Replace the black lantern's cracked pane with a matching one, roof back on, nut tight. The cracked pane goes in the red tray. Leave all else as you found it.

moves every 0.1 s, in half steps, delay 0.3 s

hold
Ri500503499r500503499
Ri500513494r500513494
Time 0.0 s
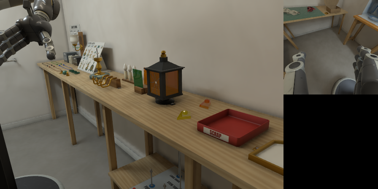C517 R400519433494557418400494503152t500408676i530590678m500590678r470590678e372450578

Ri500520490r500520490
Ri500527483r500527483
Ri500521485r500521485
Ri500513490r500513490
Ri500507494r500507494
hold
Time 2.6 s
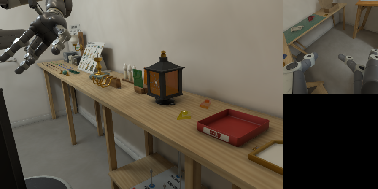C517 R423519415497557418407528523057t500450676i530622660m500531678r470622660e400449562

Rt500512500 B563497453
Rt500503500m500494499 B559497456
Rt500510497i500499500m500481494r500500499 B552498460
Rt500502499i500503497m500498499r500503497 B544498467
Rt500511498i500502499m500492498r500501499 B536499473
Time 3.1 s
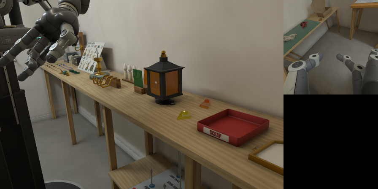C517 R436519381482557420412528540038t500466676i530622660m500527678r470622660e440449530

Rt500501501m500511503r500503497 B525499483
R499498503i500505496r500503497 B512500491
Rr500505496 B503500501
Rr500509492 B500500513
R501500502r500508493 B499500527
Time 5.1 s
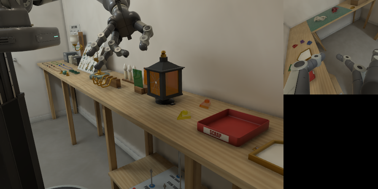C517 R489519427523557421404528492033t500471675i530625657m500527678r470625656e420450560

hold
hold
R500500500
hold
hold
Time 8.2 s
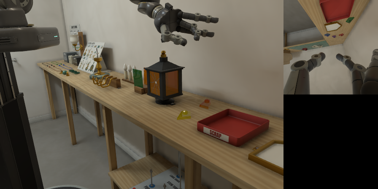C517 R536517459542553426590465525033t500471675i530625657m500527678r470625657e433421537

R478516584557572466500
R479512593556570473500
R481504596554566480500e504468462
R483498602550560486500e504470462
R487490600547556489500e500476468
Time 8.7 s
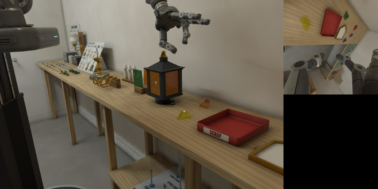C517 R530523479521578441555441441033t500471675i530625657m500527678r470625657e433414530

R488484598543552493500e499480472
R487480591540546497500
R491476584537538500500
R493474572531532502500
R493474563525526503500
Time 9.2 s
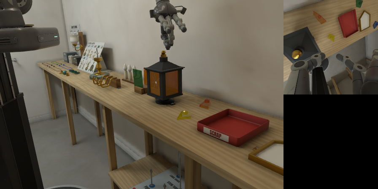C517 R525521508507596473503473404033t500471675i530625657m500527678r470625657e433407522

R494480550520520502500
R496484534516514502500
R498488520510508503500
R499494509505504502500
hold
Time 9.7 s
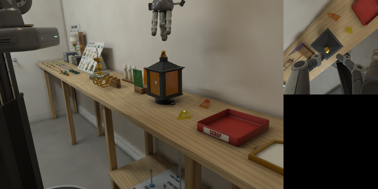C517 R523515527501600497476497403033t500471675i530625657m500527678r470625657e432405519

hold
hold
R500500500
R500502500500506500500
R500506500500518500500
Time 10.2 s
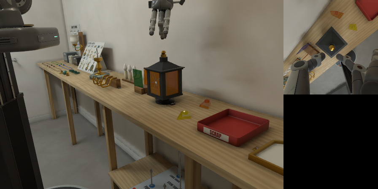C517 R522514529500600500473500404033t500471675i530625657m500527678r470625657e432405519

R497514499500536500500
R497524499500560500500
R497534499500582500500
R497540497500600500500
R495542498500608500500
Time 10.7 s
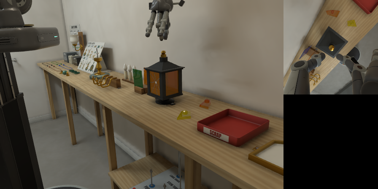C517 R522517529500600500447500415033t500471675i530625657m500527678r470625657e432407522

R495544498498608501500
R497542499497602499500
R500540500499590498500
R499532498500568500500t500508500m500492500e497544540
R499522498500544500500t500511500m500489500e494544539
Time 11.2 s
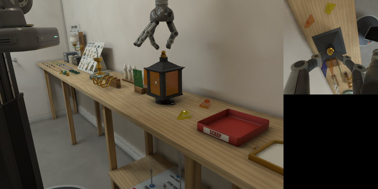C517 R521528529500600500400500499033t500471675i530625657m500527678r470625657e432418535

R500512500500522500500t500511500m500489500e494532528
R498504501500508500500t500504498i500498502m500494497r500498502
Rt500512494i500494505m500481491r500495505
Rt500522489i500493506m500468482r500493506
Rt500524488i500492506m500466481r500492507
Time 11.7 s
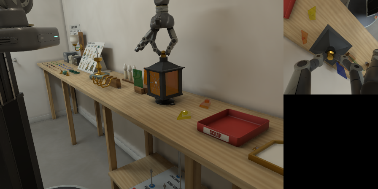C517 R522533528500600500407500537019t500477676i530625657m500519678r470625657e431427543

R497500499500472500500t500526488i500492506m500464481r500492506
R499500498500424500500t500526489i500492506m500465482r500492506
R498500496500392500500i500492505r500492506
R498500496500382500500t500525489i500492505r500492505
R499500498500410500500i500492505r500495503
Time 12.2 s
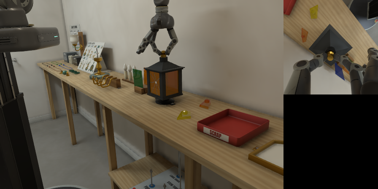C517 R521534528500600500401500511016t500478674i530613667m500518676r470613666e432424540

R499500498500458500500i500492505
Ri500493504r500496502
hold
Rr500495503
R499500498500474500500r500495502
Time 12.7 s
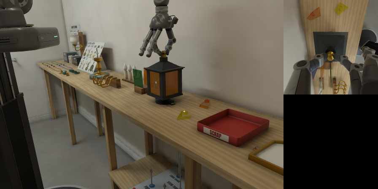C517 R521534528500600500414500449016t500478675i530600674m500518676r470605672e434418534

R499500498500426500500
R501500497501394502500
R501500497501384502500i500499500r500496502
R501500497500384500500
R502500499502384499500i500498500
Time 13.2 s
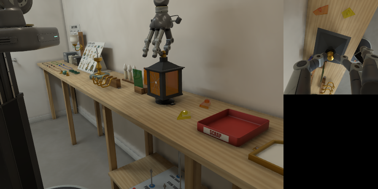C517 R521534528500600500447500415016t500478675i530599675m500518676r470598675e436415528

R502500499502384499500i500497501
R502500499500384500500
R503500501500386500500
R503500501501388502500
R503500501501390502500
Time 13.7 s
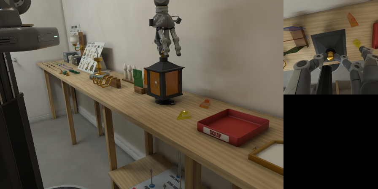C517 R522534528500600500554499416016t500478674i530595676m500518676r470595677e440410516

R501500502500390500500
R501500502502390499500
R501500502501390502500
R499500503501390502500
R499500503501390502500
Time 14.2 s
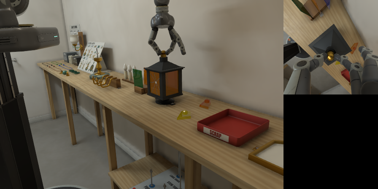C517 R522534528501600500600499508016t500478674i530595676m500518676r470594677e444408505

R499500503500390500500
R499500503500392500500
R496500502501390502500
R496500502501390502500
R496500502500390500500
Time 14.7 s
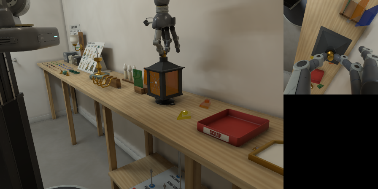C517 R522534528501600500542500591016t500478675i530595676m500518676r470594677e447408496

R496500502500392500500e508504477
R496500500498394501500
R497500499498396501500
R497500499500396500500
R497500499500396500500t500513495m500481492
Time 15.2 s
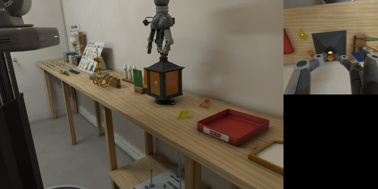C517 R522534528500600500442500581016t500478675i530595676m500518676r470594677e450409487

R497500499500394500500t500499500m500499500
R497500499500410500500t500498500m500501500
R499500498500454500500m500501500
R499500498500488500500
R500500500
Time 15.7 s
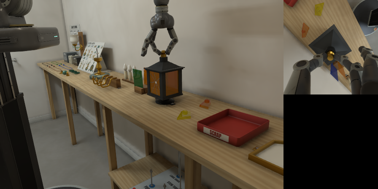C517 R521533528500600500400500497020t500476675i530595676m500519677r470594677e453411480

hold
R500500500500518500500t500499500m500502500
R500500500500560500500t500498500m500503500
R501500502500594500500
R501500502500604500500m500501500
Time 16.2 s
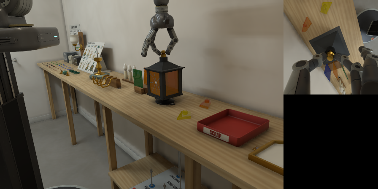C517 R521533528500600500400500497022t500475675i530595676m500520677r470594677e453411480

R500500500500604500500i500514493m500502500r500514493
R500498500500606500500t500499501i500520489m500503501r500519490
R500498500500606500500i500522486r500516490
R500500500500606500500t500499501i500514489m500502501r500511492
R502500499500608500500t500499500i500510492r500510492
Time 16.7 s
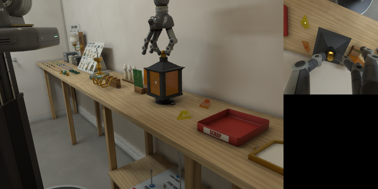C517 R521534528500600500441500581027t500473675i530607670m500524677r470607671e451409487

R502500499500610500500i500506495m500501500r500510492
R500498500500610500500i500504497r500507494
R500498500500610500500r500504496
R502500499500610500500r500502498
R501500497500608500500
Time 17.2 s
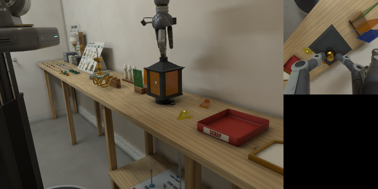C517 R522534528500600500541500591031t500472676i530624658m500526678r470622659e448408495

R499500498500608500500
R499500498500610500500e486502540
R499500498500610500500
R500500500500608500500
R499500498500610500500
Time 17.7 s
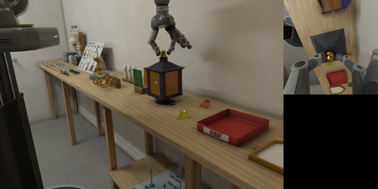C517 R522534528500600500600500507031t500472676i530625657m500526678r470624657e444408505

R499500498500610500500
R497500499500612500500
R498500501500614500500
R498500501500614500500
R499500498498614501500
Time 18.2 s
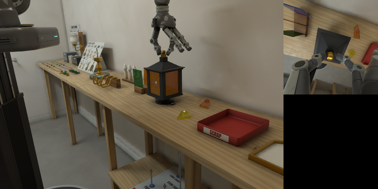C517 R522533528500600500554500416031t500472676i530624657m500526678r470624657e440410515

R497500499498614501500
R498500501499614498500
R498502501499614498500
R500500500500616500500
R500500500500616500500
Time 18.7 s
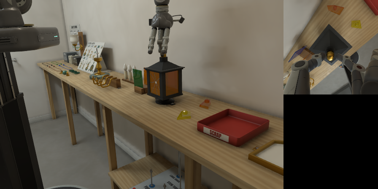C517 R521533528500600500448500415031t500472676i530624657m500526678r470624657e436414527

R501500502500614500500t500505500m500496500
R499500503498614501500m500491500e485544549
R500500500498604501500m500496500
R500502500500560500500t500499500m500495500
R499500498500518500500t500506498m500492497r500499501
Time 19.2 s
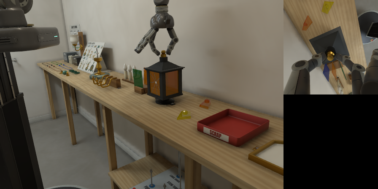C517 R521533528500600500401500510024t500475676i530624657m500522678r470624657e432423539

Rt500516494i500496503m500477490r500495505
Rt500525489i500493506m500466482r500493506
R500500500500488500500t500526488i500493506m500464480r500493506
R499498498500444500500t500526488i500492506m500463480r500492506
R499498498500402500500t500525489i500492506r500492506
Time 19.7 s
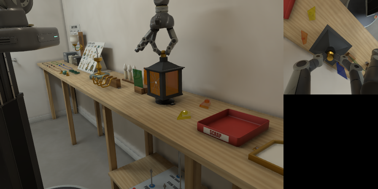C517 R521534528500600500407500537016t500477675i530621660m500517677r470621661e431426542

R499498498502386499500i500492506r500492506
R499498498502384499500i500492505r500492505
R501498497500384500500i500493504r500493504
R502498499500384500500
R502498499500384500500i500494503r500494503
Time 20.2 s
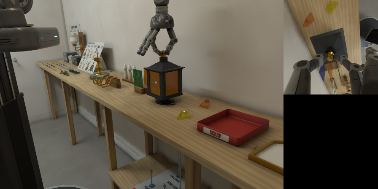C517 R521534528500600500411500454016t500478675i530609670m500517677r470609670e434418533

R502498499502384499500t500525489i500494503r500494503
R502498499502386499500i500494503r500494503
R500498500500384500500i500495502r500495502
R500498500500384500500i500495502r500496502
R501498502503386501500
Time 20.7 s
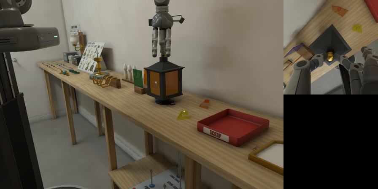C517 R522534528500600500503500400016t500478675i530599674m500517677r470599674e438412521

R501498502503388501500
R501498502500390500500
R501498502500390500500
R501498502501390502500
R501498502501390502500
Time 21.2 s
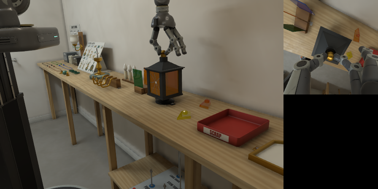C517 R522534528500600499590499457016t500478675i530595676m500517677r470596676e442408510

R499498503501390502500
R498498501501390502500
R498498501501390502500
R498498501500390500500
R498498501500390500500
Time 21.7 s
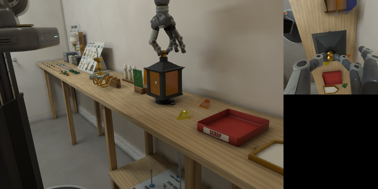C517 R522533528500600500581500559016t500478675i530595676m500517677r470595676e446408500

R498498501501390502500
R498498501501390502500e509504475
R498498501500392500500
R497498499500394500500
R497498499500394500500
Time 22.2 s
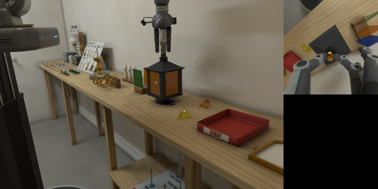C517 R522533528500600500487499599016t500478675i530595676m500517677r470595676e449408491

R497498499500394500500
R497498499500396500500t500518493m500473488r500499500
R499498498500396500500t500505498m500492497r500499500
R499498498499400498500t500499500m500501500r500501500
R500500500499436498500t500498500m500502500r500501500
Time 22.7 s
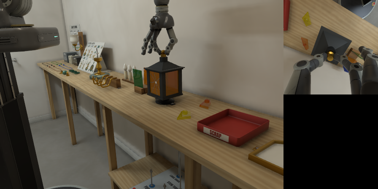C517 R521533528500600500409500540016t500478675i530595676m500517677r470595676e452410483

R500500500500478500500
hold
hold
R500500500500546500500t500497500m500502500
R500500500500590500500m500502499
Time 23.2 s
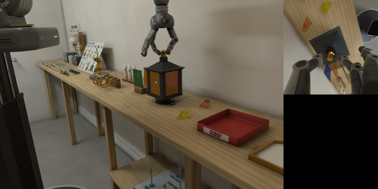C517 R521533528500600500400500492022t500475675i530595676m500520677r470596676e453412479

R499500503500606500500t500498500
R498500501500606500500t500501500m500501500
R502498499500606500500t500501500i500514493m500503501r500513493
R502498499500604500500t500499500i500517491m500504501r500520488
R500500500500604500500i500516490m500503501r500520487
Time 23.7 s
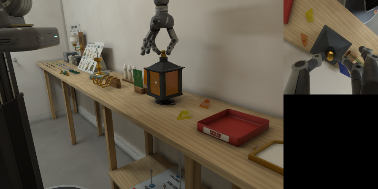C517 R521533528500600500422500563026t500473675i530595676m500522677r470596676e451410485

R500500500500606500500i500515489m500502501r500514490
R500500500500606500500i500513490r500510492
R502498499500608500500r500507494
R502498499500608500500i500505496
R500500500500608500500
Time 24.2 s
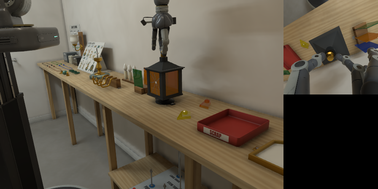C517 R522533528500600500513500599030t500472675i530619661m500526678r470620661e448408493

R500500500500610500500
R499500498500610500500
R499500498500610500500
R499500498500610500500
R500500500500610500500e487506542
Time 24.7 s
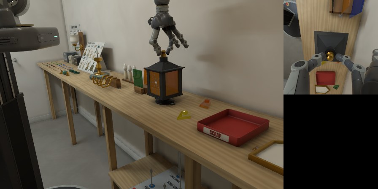C517 R522533528500600500593500537031t500472675i530624657m500526678r470624657e445407502

R500500500500610500500
R500500500500608500500
R499500498500610500500
R499500498500614500500
R497500499500614500500
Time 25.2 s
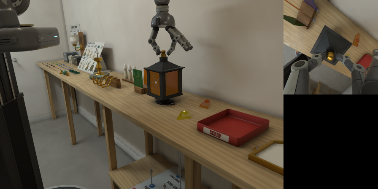C517 R522533528500600500577500436031t500472675i530624657m500526678r470624657e442409512

R497500499500614500500
R497500499498616501500
R498500501498616501500
R499500503499614498500
R498500501499614498500
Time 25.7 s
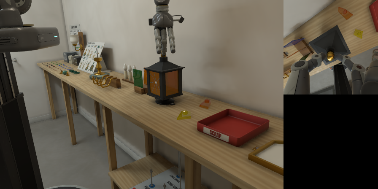C517 R521533528500600500476500403031t500472675i530624657m500526678r470624657e438412523

R500500500500614500500
R500500500500614500500t500501501m500498500
R500502500498616501500t500509501m500495500
R499500503498614501500t500509500m500495500
R501500502500578500500t500506500m500495500
